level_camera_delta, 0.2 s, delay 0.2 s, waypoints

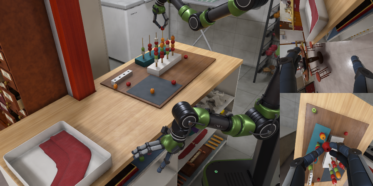R 116 633 1768, 15 98 -13, 93 -19 -32, 13, tips 0 -15 144, 12 16 146, -12 14 146. L -13 759 659, -78 60 -20, 58 80 15, 126, tips 0 75 145, 12 -74 147, -12 -74 147. Base. Camera 861, -3 56 83, 100 6 0

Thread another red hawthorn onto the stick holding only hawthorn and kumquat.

R500509500501500501487t500504499i500494498m500499500 L500500500 B500500500
